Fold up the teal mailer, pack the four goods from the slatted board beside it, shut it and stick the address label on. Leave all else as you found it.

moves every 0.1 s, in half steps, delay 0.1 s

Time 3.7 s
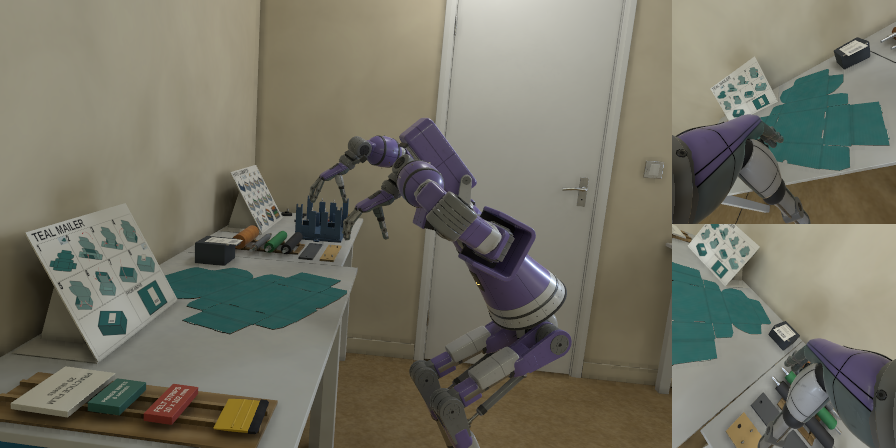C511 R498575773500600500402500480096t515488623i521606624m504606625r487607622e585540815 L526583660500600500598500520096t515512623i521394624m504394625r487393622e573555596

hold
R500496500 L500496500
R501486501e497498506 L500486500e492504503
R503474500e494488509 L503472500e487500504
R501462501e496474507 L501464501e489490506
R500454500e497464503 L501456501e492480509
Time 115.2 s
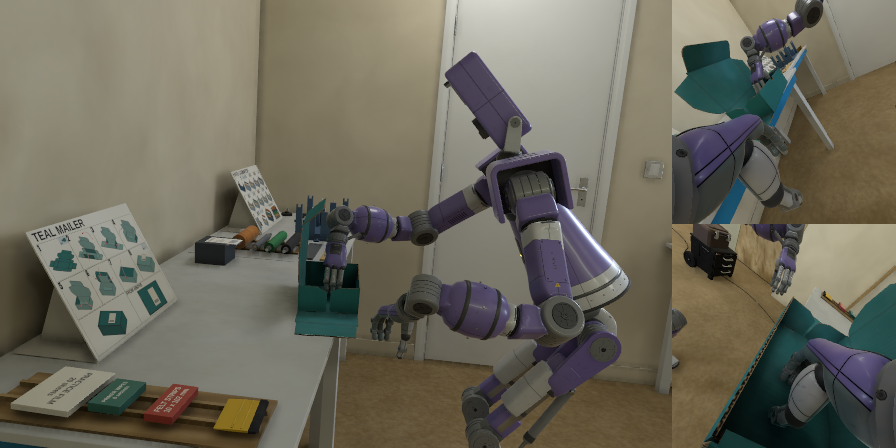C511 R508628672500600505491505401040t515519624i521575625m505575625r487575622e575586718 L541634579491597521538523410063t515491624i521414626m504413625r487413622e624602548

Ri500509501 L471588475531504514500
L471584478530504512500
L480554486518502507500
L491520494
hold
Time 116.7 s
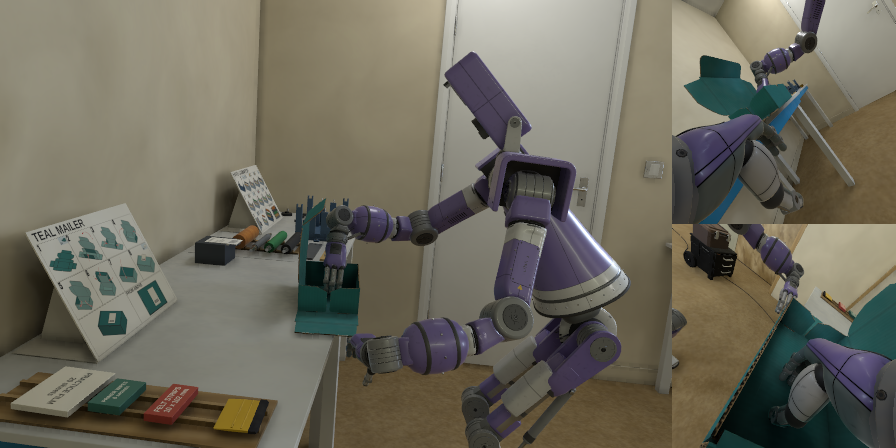C511 R508628672500600505491505401040t515519624i521574626m504575625r487575622e575586718 L524649583488587549516550415064t515493624i521414626m504413625r487413622e599605556

L483440500496524510500
L480440503494522511500
L472438515494520511500
L468440524493516510500
L462440530493512504500
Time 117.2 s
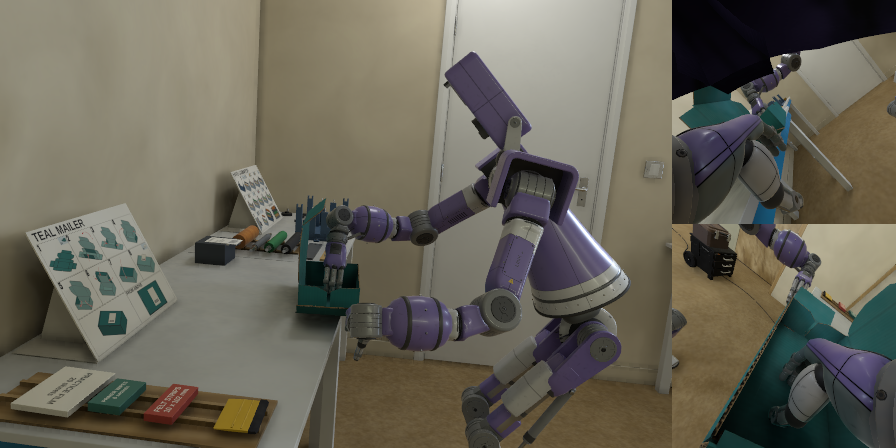C511 R508628672500600505491505401040t515519624i521574626m504575625r487575622e575586718 L520633584489587547494547412064t515493624i521413626m504414625r487413622e591600553

L464444534496506499500
L462444536497502494500
L465444536498500490500m500499500
L465444541500500489500
L467450546500500489500m500498499
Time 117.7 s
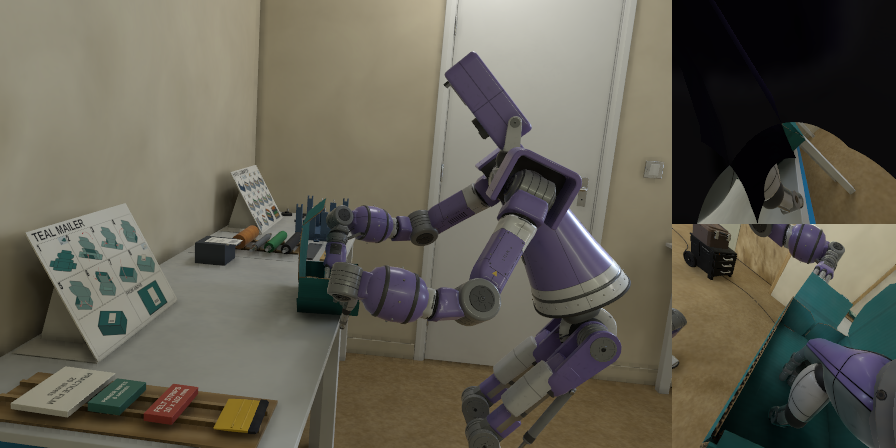C511 R508628672500600505491505401040t515519624i521574626m504575625r487575622e575586718 L511617593492590544489543410064t515493624i521413626m504414625r487413622e579595556

L470458551500498489500
Ri500509500 L471464558503496489500
L477472564506494491500m500499500
L484478568504494493500
L494488572501496496500
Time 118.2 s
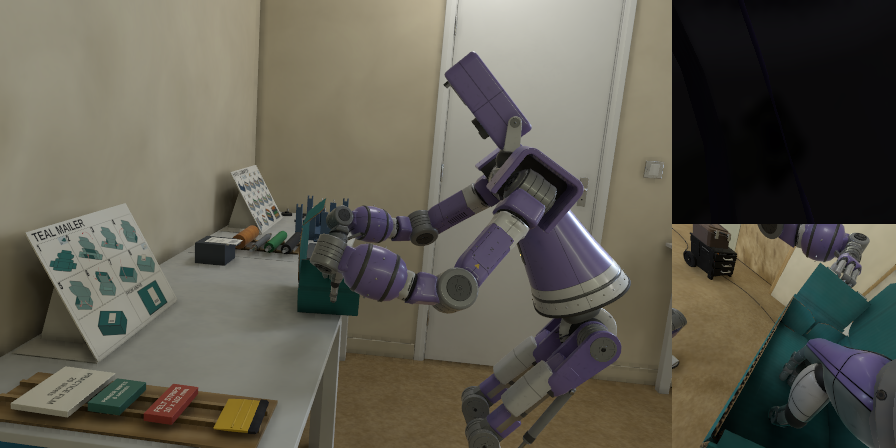C511 R508628672500600505491505401040t515519624i521575625m504574625r487575622e575586718 L504606608500589545496545411064t515493624i521413626m504413625r487413622e569592563

Ri499509502 L497494575496498499500
L498502574483498500500m500499501
Rm501500501 L497510567472498500500
L495522559466500500500i500496500
L494534550466500500500
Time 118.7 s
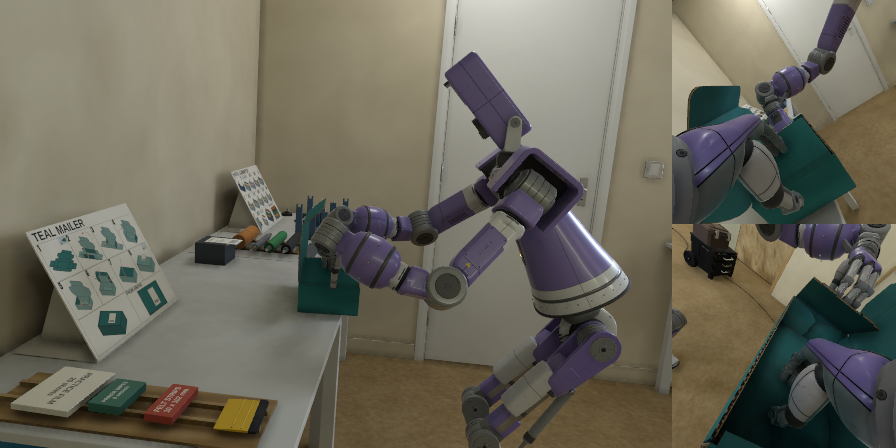C511 R508628672500600505491505401040t515519624i521574625m504574625r487575622e575586718 L504605626501594535498535406063t515493624i521416626m504413625r487413622e566593570

L491542538470500499500i500496499
Ri500509502 L490542527477500500500i500499499m499499500
L492528514487500502500
Li500501500
hold
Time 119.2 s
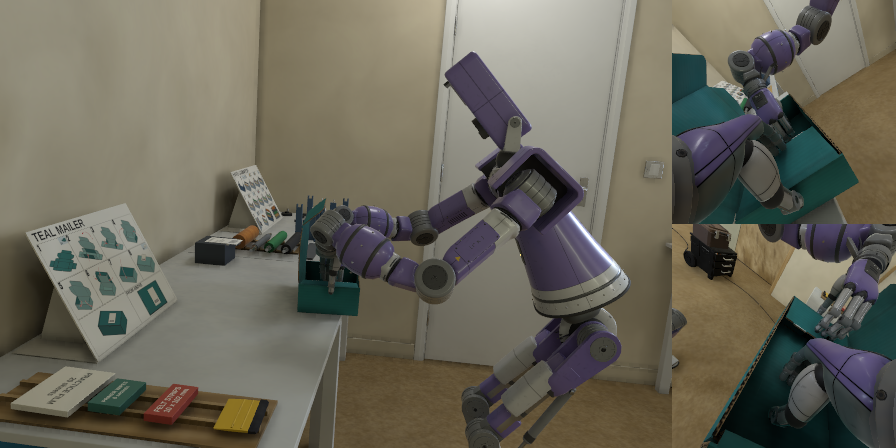C511 R508628672500600505491505401040t515519624i521574626m505574626r487575622e575586718 L503613634500599513498513401065t515493624i521412625m504413625r487413622e562591576

Rm499500500
Lt500497500i500504500m500502500r500502500
L494510494496500499500t500491500i500510500m500509500r500508500
Ri500509501 L491516489493500499500t500488500i500513500m500512500r500511500
L489520489493500499500t500501500i500512500m500512500r500512500
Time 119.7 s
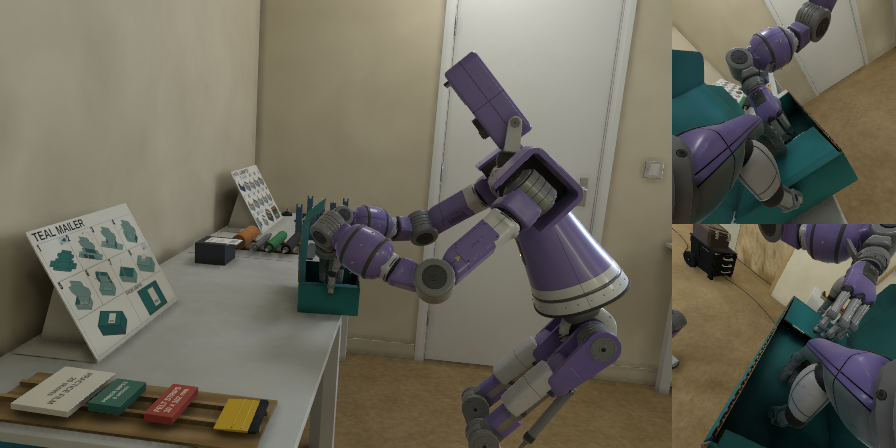C511 R508628672500600505491505401040t515519624i521574626m504574626r487575622e575586718 L503614633500599511498511401055t515488624i521420625m504416625r487418622e562591576

L489522492497500500500i500504501m500511500r500505500
L490526493i500504501m500505500r500505500
L489528492t500491499i500502499m500501499
L489526492i500502499
L489524494t500489499i500504499m500501499r500503500
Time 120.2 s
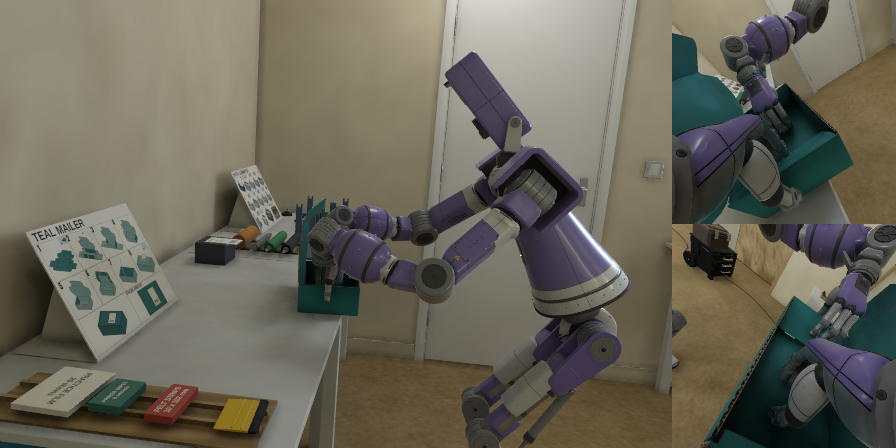C511 R508628672500600505491505401040t515519624i521574626m504574626r487575622e575586718 L501619631500600509498509400044t515485624i521427625m504425625r487428622e562591576

Ri500509500 L489522494497500500500t500494500r500502499
L490522496494500500500i500504500m500502500r500502499
L490522496493500499500t500497500i500505500m500503500
L490522499492500500500t500497500
L492520500490500502500t500497499i500505499m500503500
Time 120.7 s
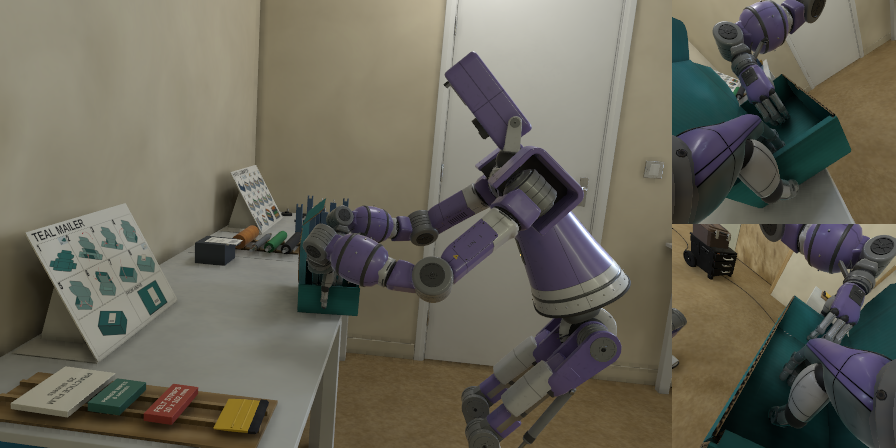C511 R508628672499600505491505401040t515519624i521575625m504574625r487575622e575586718 L499624630500600505498505400032t516476624i521431625m504428624r487431621e561591577

Rm501500500 L494518500490500502500t500496499i499506499m500503500
Ri500509502 L497512500t500495499i499506499m500503500
Lt500495499i500506499m500503500
Ri500508502 L499506499499498499500t500493499i500507499m500503500
Lt501492499i500508499
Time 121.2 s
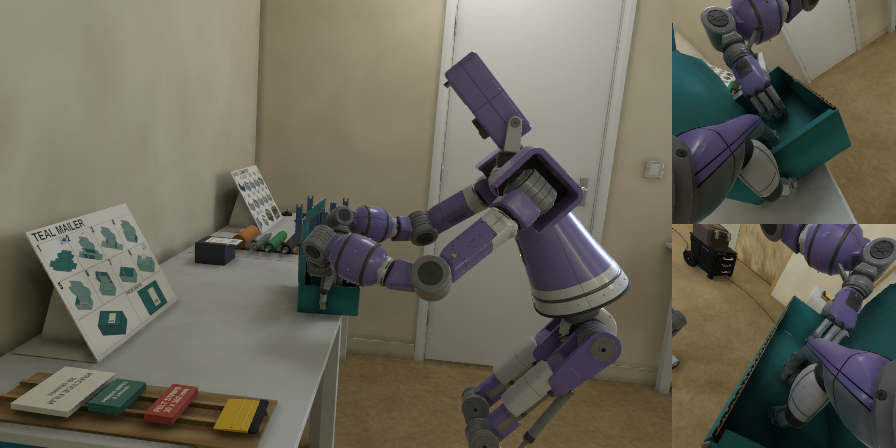C511 R508628672499600505491505401040t515519624i521575625m505574625r487575622e575586718 L498627630499600501498500400025t515473623i521433625m504432625r487431621e560590578

Rm499500500 Lt500495499i500506499
Lt501494499i500507499
Lt501489498i499510498m500504499r500501500
L499506496t501486497i499512497m500505499
L497506494t501485496i499513497m501506499r500501500
L497506492t502484495i500513496m501506498r500502500
L498506490t502484495i500514496
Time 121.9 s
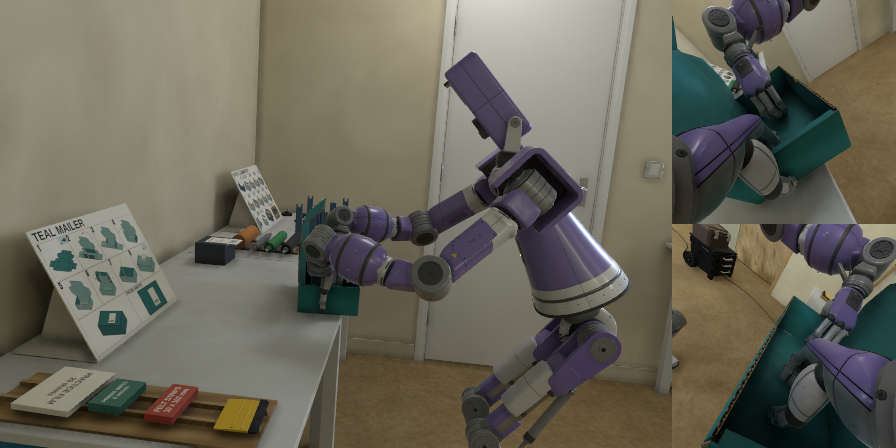C511 R508628672500600505491505401040t515519624i521575625m504574625r487575622e575586718 L498626630500600500498500400023t515471624i521434626m504433625r487432621e560590578

L497506489t502483495i499516496m500507498r500502500
L498506487
L497506486500500500500t502482494i499518494m500508497r500503500
Ri499507501 L498506484510500498500
L497504486521500498500t502480493i499519493m500510496r500504499
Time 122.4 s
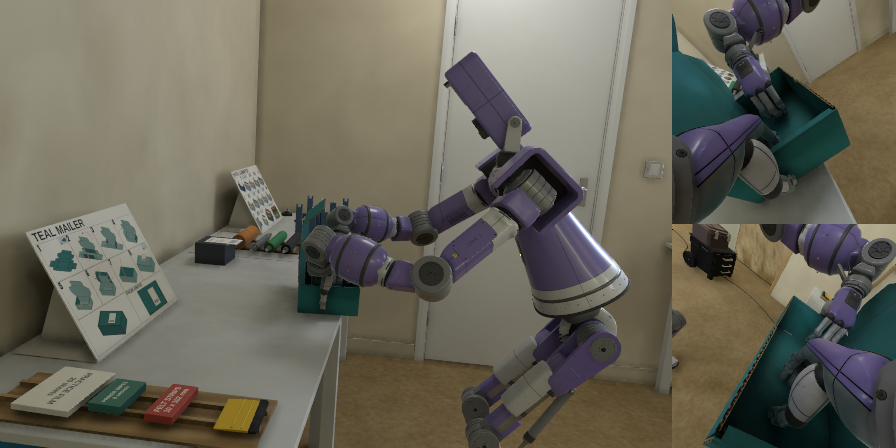C511 R508628672499600505491505401041t515519624i521577626m504574625r487575622e575586718 L498626629499600502498502400022t516470623i521433626m504433625r487433622e560590577

Ri500505501 L497502486528500500500
Ri500504501 L497498489530500501500t502480493i499520494m500510497r501504499
L497494492531500500500t502481493i500519494
L497492494531500500500t503481493i500518494m501508498
R503526506i500504501 L499492496531500500500t503479491i500516494r500502500
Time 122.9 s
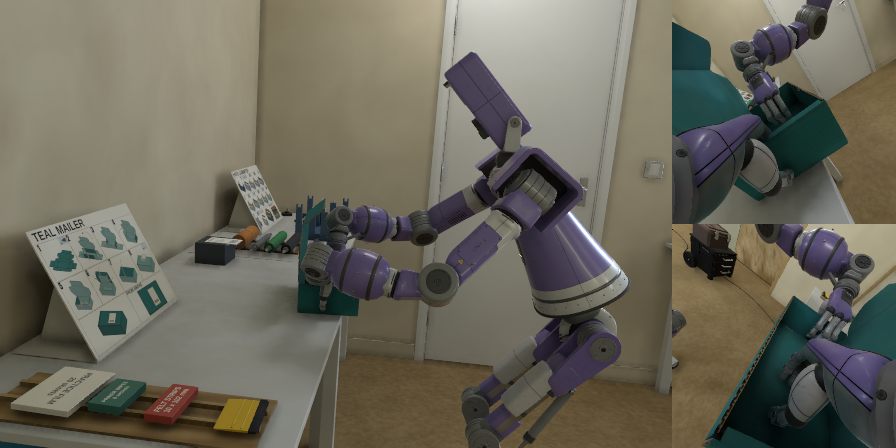C511 R508628671500600505491505401040t515519624i521576626m504574625r487575622e575586718 L498627627501596527498527404005t516462622i521443624m504442623r488438620e564593575

L499492496528500500500t503477490i499517493m501506498
L499494496520500500500t503474488r500502500
Ri499503501 Lt503470486r500502500
Ri499502501 Lt504468485m500503499r500502500
hold
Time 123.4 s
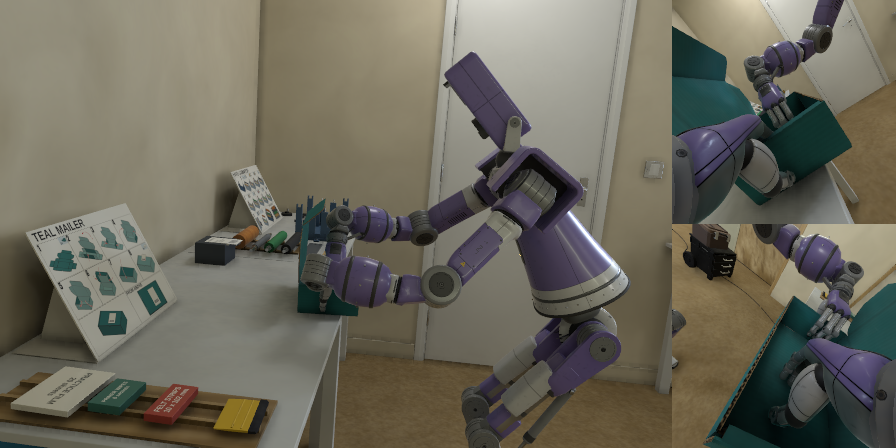C511 R508628672500600504491504401041t515519624i521576626m504574625r487575622e575586718 L498626627500592538499538408005t516465623i522445623m505444623r488441620e565594575

Ri500501501 L499496496509500503500i498517493m500504498r500502499
L500494497503500514500t503474489i498513495m500502499r500502500
L503494497498498525500t502478491i496510496m499501499r500501500
Ri500501500 L504496496495496534500t500482493i494508497m499500500r500500501
L501496499492496537500t500485494i498508497r500501500
